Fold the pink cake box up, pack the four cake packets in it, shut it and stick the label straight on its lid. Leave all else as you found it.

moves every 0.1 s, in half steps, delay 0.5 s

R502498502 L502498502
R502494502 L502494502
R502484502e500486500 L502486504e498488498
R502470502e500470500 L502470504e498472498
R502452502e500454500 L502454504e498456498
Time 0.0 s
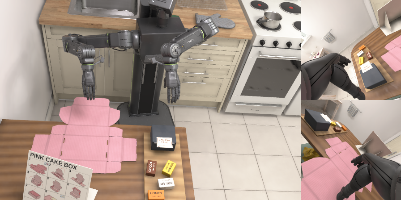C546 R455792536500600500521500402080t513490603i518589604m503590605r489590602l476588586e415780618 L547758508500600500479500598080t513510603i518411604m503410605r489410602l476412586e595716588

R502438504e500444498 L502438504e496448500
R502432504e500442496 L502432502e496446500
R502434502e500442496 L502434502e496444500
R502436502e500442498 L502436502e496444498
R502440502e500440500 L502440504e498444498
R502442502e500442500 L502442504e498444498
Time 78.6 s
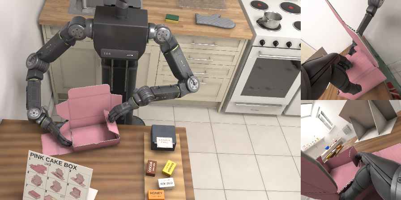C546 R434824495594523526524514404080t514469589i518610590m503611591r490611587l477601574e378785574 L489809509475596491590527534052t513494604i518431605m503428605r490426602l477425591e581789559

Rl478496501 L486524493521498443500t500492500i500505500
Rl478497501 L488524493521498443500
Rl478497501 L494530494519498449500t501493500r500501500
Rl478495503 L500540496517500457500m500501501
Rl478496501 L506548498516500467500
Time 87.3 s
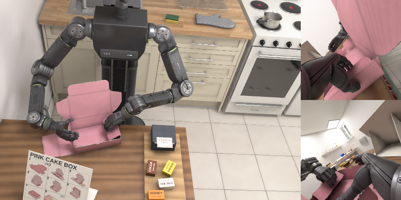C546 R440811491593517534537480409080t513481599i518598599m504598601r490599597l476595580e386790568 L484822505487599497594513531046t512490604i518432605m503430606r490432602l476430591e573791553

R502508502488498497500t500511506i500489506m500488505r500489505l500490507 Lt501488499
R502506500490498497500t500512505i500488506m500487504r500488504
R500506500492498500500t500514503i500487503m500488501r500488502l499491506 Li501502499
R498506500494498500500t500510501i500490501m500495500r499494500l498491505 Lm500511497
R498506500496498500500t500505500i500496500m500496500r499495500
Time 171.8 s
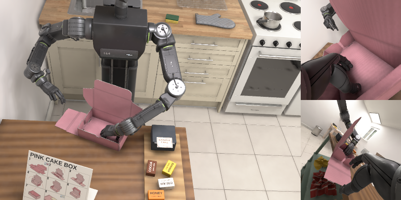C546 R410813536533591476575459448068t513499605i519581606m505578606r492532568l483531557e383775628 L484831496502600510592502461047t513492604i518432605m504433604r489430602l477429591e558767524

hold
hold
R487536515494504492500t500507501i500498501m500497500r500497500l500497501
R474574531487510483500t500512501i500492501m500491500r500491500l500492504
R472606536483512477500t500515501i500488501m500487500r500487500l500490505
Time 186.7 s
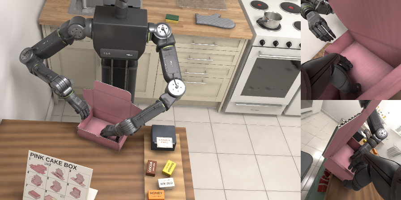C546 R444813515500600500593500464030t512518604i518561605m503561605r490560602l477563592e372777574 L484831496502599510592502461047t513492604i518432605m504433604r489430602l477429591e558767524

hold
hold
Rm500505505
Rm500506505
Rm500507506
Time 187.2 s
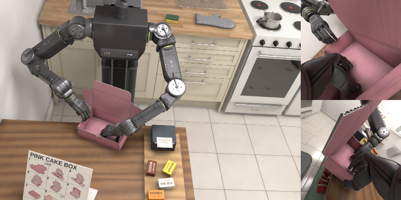C546 R445815514500600499593499464028t512518604i518561605m503557602r490560602l477563592e373779574 L484831496502600510592502461046t513491604i518432605m503433604r489430602l477429591e558767524

Rm500508506
Rm500509507
R496508502m500510507 L504494502
R494494504m500512507 L506458500
R500486500t500504500i500496500m500502504r500497500l500496500 L510420499
R516484495t501506500i500498500m500497499r500495500l500494500 L510388497t500501500i500499500m500499500
R524496495t501509498i500495499m500492496r500497500l500497500 L524394499498500502500t500495500i500505500m500505500r501505500l500507500e543444492
R524526497t501509498i500495499m500494497 L546422499492498502500
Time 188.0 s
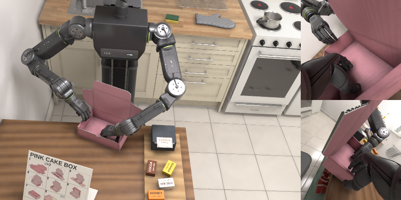C546 R445815514501600499593499464028t512518604i518561605m503557602r490560602l477563592e373779575 L484831496502600510592502461046t513491604i518432605m503433604r489430602l477429591e558767524

R514550499t500499500i500499500m500498499 L570456494488496501500t500490500i500510500m500510500r500510500l500507500
R508566500t500501500i500500501m500499500 L585484493484494501500t500497500i500501500m500501500r500507500l500504500
R506558500t500506499i500497500m500498500r500496500l500496500 L577512492486494501500t500490498i500505499m500502499r500506500l500505500
R504538502t499501501i500497500m500496500r500495500l500495500 L552538497t500498500i500504500m500504500r500502500l500505500
Rt499497501i500496500r500494500l500495500 L528560500496498500500t500497500m500505500r500503500
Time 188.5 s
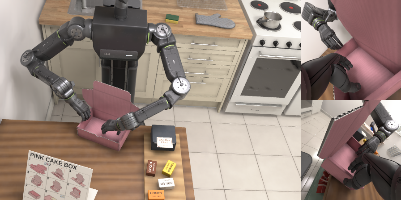C546 R446814513500600500593500464025t513522604i518558605m504560607r490557602l477558592e374780573 L485820495502599510592503461046t513490604i518431605m504431605r489430602l477429591e564761523

Rt499493502i500497501m500496501r500494500l500495500 L512574501498500500500t500499501m500504500
Rt500495501i500497501m500496501r500494500l500495500 L504564500t500494499i500503499m500501499
Ri500495500m500496500r500494500l500495500 L502542502t500500501i500501500m500501500
Ri500494500m500494500r500500499l500495500 Lt500495499i500503499m500502500
Ri500493500m500494500l500495500 Lt501490497i500506499m500504500
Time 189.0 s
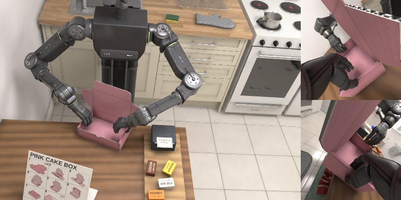C546 R449824513500600500593500464012t513529603i518554605m504555605r490554602l477556592e377784574 L499814493500600501593500464026t513479604i517441605m504439605r490441602l477440591e576757528

Ri500494500m500495500l501495500 Lt500497500i500503500m500503500r500504500l500505500
Rt500505499i500497498m500499499r500501500 Lt500499501i500502501m500504500
Rt501514497i499494497m500498498l500496500 Lt499502502i500497501m500504501r500504500l500505500
Rt502521493i499491495m500497497r500499500 Lt500498501m500504500r500504500l500504500
Rt502522492i499488494m500495497r500498499l501499499 Lt500496500m500499500r500504500l500504500
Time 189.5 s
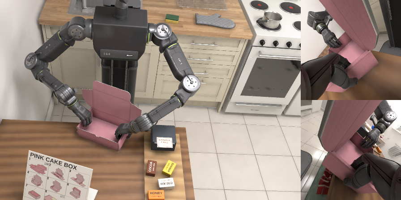C546 R449825513500600500593500464013t513523605i518548606m504548605r490547603l476548592e377784574 L501825493500600500593500464020t513477604i517444605m504443605r490443602l477442591e575762529

Rt502521492i499487494m500494497l502497499 Lt500495500r500505500l500504500
Lt500495500r500499500l500504500
Rm501494498l501498499 Lt500497499i500503500m500502500r500501500l500499500
Rl502497499 Lt501489495i500507498m500505499r500502499l500501500
Lt502481491i500511497m500506498
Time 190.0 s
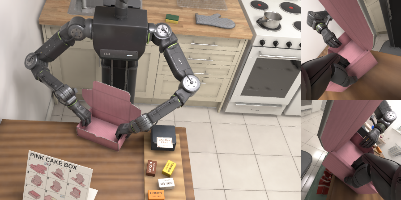C546 R449825513500600500593501464006t513526604i517544605m503545605r490549602l476543592e377784574 L501825493500600500593500464013t513472604i517446605m504448606r490447602l477447591e575763529

Lt502480490i500510496m500506497r500504499
Lt502481491
Lt502481492i499508497l501503499
Lm500505498r501504499
Li499507498
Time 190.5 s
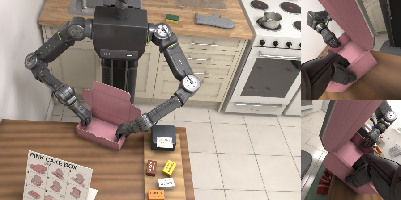C546 R449825513499600500594501465004t512527604i514544605m503544605r490547601l476543592e377784574 L501825493500600500593500464009t513469605i517446605m504448605r489449602l477449592e575763529

Ll500502500
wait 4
R500498504
hold
Rt502521492l501497499
hold
hold
R503496480500496500500 L509498488500494500500
R509494456500490500500 L515496475500488500500
R514494429500484500500 L524496461500482500500e502490496
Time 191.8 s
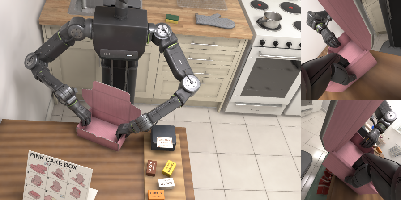C546 R448825513499600500594501465004t512527604i514543605m504544605r490547601l476543592e377784574 L501825493500600500593500464005t513467604i517450605m503449605r490450603l476450592e575763529

R517496413500480500500 L529496452500478500500
R520496401500478500500e548500403 L531498446500474500500
R522496393498476500500e546482393 L533498442500472500500
R522496393498476500500e543466388 L531498442500472500500t502482492r500505498l501503499
R520498395498476500500e544460392 L529498444498474500500
R517498407498480500500e549466407 L525500449498478500500
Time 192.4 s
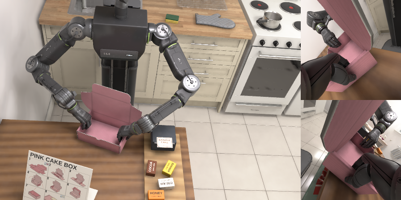C546 R449825508499600500595501469004t512527604i514543605m504544605r490547601l476543592e380785569 L502825490500600500595500468005t513467604i517450605m503449605r490449603l476450592e575762529

R517500421498482500500t501516495i502490496m500496498e547470423 L520502459498482500500t501486494i500505498m500504499r501503499l501502499
R511500449t500505499i501497499m500499500l500499500 L516502473500486500500t500495499i500502500m500501500r500501500l500501500
Rt500499500i500501500m500501500r500501500l500501500 L509500488t500501500i500499500m500499500r500499500l500499500
Rt500499500i499501500r500502500l500502500 Lt500501500i500499500m500499500r500499500l500498500
Rt500498500i499502500m500502500r500503500 Lt500502500i500498500m500498500r500498500l500498500
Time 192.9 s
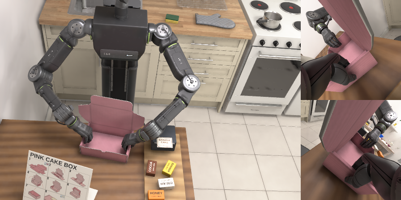C546 R454825484499600501599501487004t512527604i514543605m504544605r490547601l476543592e389782548 L509825477500600500599500487005t513467604i517450605m503449605r489450602l477450592e575761528

Rt500498500i499502500m500502500r500503500l500502500 Lt500502500i500498500m500498500r500497500l500497500
Rt500495500i499507500m500507500r500506500l500507500 Lt500507500i500494500m500494500r500494500l500493500
R500498502t501491500i501513500m500514500r500510501l500516499 Lt500513500i500489500m500489500r500491499l501490500
Rt501487500i501515500m500518500r500513501l500519500 Lt500515500i500487500m500488500r500491500l500489500
Rt501492500i502514500m500513500r500512501 Li500492500m500492500r500491500l500490500
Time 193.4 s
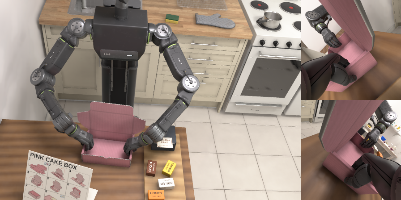C546 R455825476499600500600501494008t512525604i514545605m504545605r490548601l476544592e395778538 L511825472500600501600500494008t512469604i517448605m503448605r489448603l477449592e573761527

Rt500497500i503508500l501509500
Rr500503500 Lt500503500
hold
hold
hold
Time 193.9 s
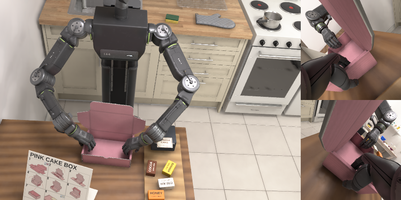C546 R455825476499600500600501494034t512514605i515559605m504562605r490561602l476562592e395778538 L511825472500600500600500494034t512482604i517436605m503436605r489438602l477437592e574761528

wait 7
L500498502
hold
hold
R500462502t500495500i500505500m500505500r500505500l500505500e487472487 L500462502t500506500i500495500m501495500r500495500l500495500
R498424502t500490500i500510500m500510500r500510500l500510499e471448480 L500426502t500511500i500489500m501489500r500489500l500492499
R488396503502504498500e459432480 L504398498
R469390508504510498500i500506500e449426489 L512396493500502500500m500494500
R443394513510520497500e438428506 L534412472500504504500l500498500
R419400515514528497500e431430522 L557432449500506506500
R403406516518532495500e428426532 L576450430502508508500l500498500
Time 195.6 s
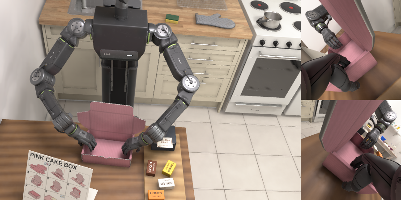C546 R455824476499600500600501494041t512512605i517566605m503566605r490567602l477569592e394778538 L511824472500600501600500494042t512488604i517433605m503433605r489433603l477431592e574761527

R395408518518536495500e429430542 L581462425502508508500e454474467
R391408520520536495500e435432546 L561476443e458476471
R395412520518534495500e443434547 L536486470
R425434516514524497500e462448532
R457462510508514498500e481468515
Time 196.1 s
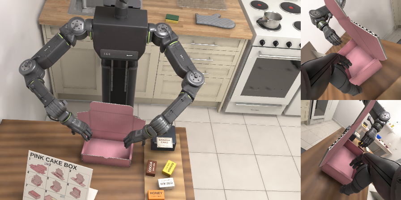C546 R448803477501600503599500485059t512503605i517575605m503575605r490576602l477578591e383764538 L515806468499600500600501493061t512498604i517424605m504424605r489423603l477423591e577752526

Re496490502
L502500500
hold
hold
B502504500
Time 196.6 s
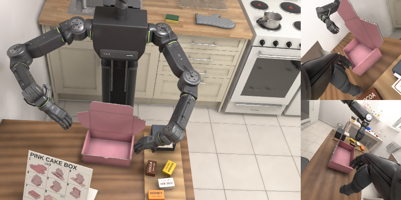C546 R429787480506599514593500464060t512503605i517575605m503575605r490576602l477578591e370750547 L526801458495600501599505489061t512498604i517424605m504424605r489423603l477424591e572748522

B508514499
B515525499
B518529499
B514523500
hold
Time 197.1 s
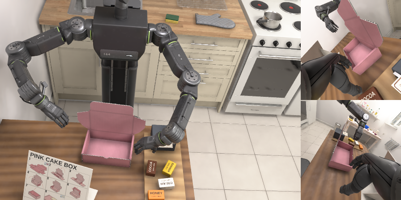C546 R426784481507598516592500460060t512503605i517575605m503575605r490576602l477578591e369748548 L526801458495600501599505489061t512498604i517424605m504424605r489423603l477424591e571748522

hold
hold
hold
hold
hold
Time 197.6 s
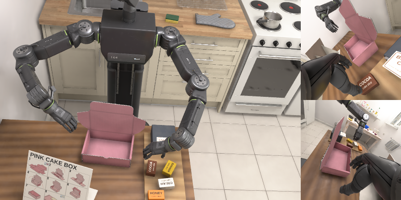C546 R438785474506598517592501460060t512503605i517575605m503575605r490576602l477578591e379748542 L538802451495600501599505489061t512498604i517424605m504424605r489423603l477424591e582749516

hold
hold
hold
hold
hold
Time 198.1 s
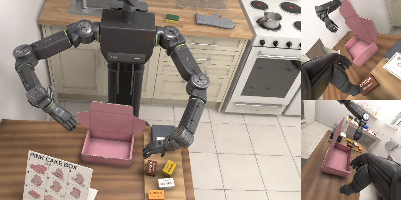C546 R435784476507598516592500460060t512503605i517575605m503575605r490576602l477578591e379748542 L536801452496600501599504489061t512498604i517424605m504424605r489423603l477424591e582748516

L502500502
hold
L502506504
L500532504
L500562502
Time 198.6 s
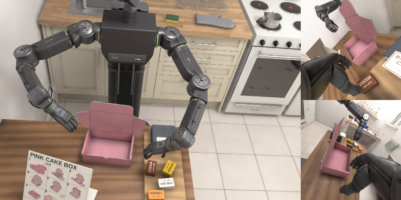C546 R436784475507598516592500460060t512503605i517575605m503575605r490576602l477578591e380748542 L537801452495600501599505489061t512498604i517424605m504424605r489423603l477424591e582748516

L500582502
L500588502498500502500
L500582504
L500576504
L498570506
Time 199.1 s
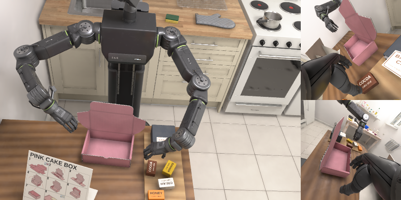C546 R437784475507598516592500460060t512503605i517575605m503575605r490576602l477578591e380748542 L537803451495600501599505489061t512498604i517424605m504424605r489423603l477424591e582749516

L498560504
L498540504
hold
hold
Lt500495500i500505500m500504500r500503500l499504501
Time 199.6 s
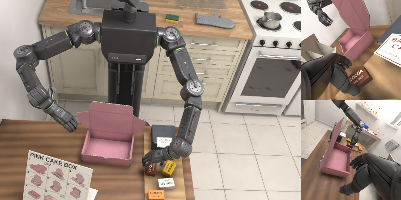C546 R437784475507598516592500460060t512503605i517575605m503575605r490576602l477578591e380748542 L536819451494600501599506489061t512498604i517424605m504424605r489423603l477424591e576758516

Lt500490500i500511500m500509500r500509500l499509501
Lt500487500i500513500m500512500r500511500l500511500
Lt500488500i500512500m500512500r500511500l500508499
Lt501498500i500501500m500501500l500503499
Lt501492499i500503500m500499499l500499500
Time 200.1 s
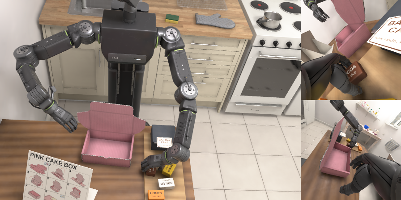C546 R436784475507598516592500460060t512503605i517575605m503575605r490576602l477578591e380748542 L536827451494600500599506489061t512498604i517424605m504424605r489423603l477424591e570761515

Lt501484497i500506499m500500499r501503499l499500500
Lt501482497i500508499m500502499l500501500
Lt500481496i500511498m500505499l500501500
Li500512498m500506499
hold
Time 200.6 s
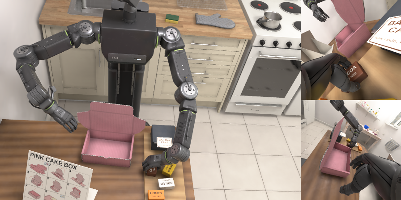C546 R436784475507598516592500460060t512503605i517575605m503575605r490576602l477578591e380748542 L536827451495600500599505489041t512489605i517435605m504435606r489435603l477436592e570761515

hold
Lm500504499
hold
hold
hold
Lt499482496
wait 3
L502462506
L502426506e546464501
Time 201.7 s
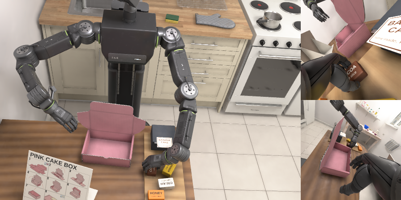C546 R437784475507598516592500460060t512503605i517575605m503575605r490576602l477578591e380748542 L536828451495600500599505489039t513486604i517435605m503435605r490435602l477435592e570761515

L500396504e554448501
L496388506
L474394504504500500500
L448406507
L415428511506500500500
L395450518506500500500
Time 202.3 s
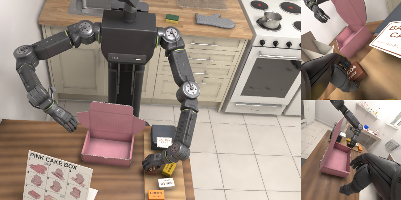C546 R436785475507598516592500460060t512503605i517575605m503575605r490576602l477578591e380748542 L536823451495600500599505489039t513487604i517435605m503435605r490435602l477435592e574759516

L384476527t498482496r500502500e463488482
L380496535504500500500
L379510541
L379514543
L379516543
